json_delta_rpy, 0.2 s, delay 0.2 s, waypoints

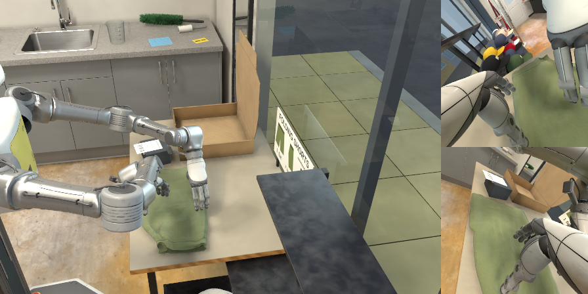R 514 -36 79, 1 1 -100, 64 77 1, 98, tips 9 -6 134, 25 109 136, 6 108 135, -12 109 131. L 675 -48 76, 0 -1 -100, -3 100 -1, 99, tips 9 7 134, 25 -108 135, 7 -108 135, -12 -109 131. Base. Camera 475 -1244 1139, 20 80 -57, 97 -24 0

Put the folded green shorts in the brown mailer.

{"right": {"position": {"x": -1.4, "y": 43.7, "z": -14.0}, "rotation": {"roll": 0.4, "pitch": -0.3, "yaw": 8.1}, "thumb": {"thumb_x": 0.1, "thumb_y": 0.4, "thumb_z": 0.0}, "index": {"index_x": -0.1, "index_y": -0.4, "index_z": 0.0}, "ring": {"ring_x": 0.0, "ring_y": 0.2, "ring_z": 0.0}}, "left": {"position": {"x": 1.5, "y": 30.6, "z": -12.0}, "rotation": {"roll": -0.4, "pitch": 0.2, "yaw": -0.1}, "thumb": {"thumb_x": 0.3, "thumb_y": -0.9, "thumb_z": 0.0}, "index": {"index_x": -0.1, "index_y": 0.4, "index_z": 0.0}, "middle": {"middle_x": -0.1, "middle_y": 0.6, "middle_z": 0.0}, "ring": {"ring_x": 0.1, "ring_y": 0.6, "ring_z": -0.1}}, "base": {"forward": 0.5, "left": 0.1, "turn_left": 0.0}}
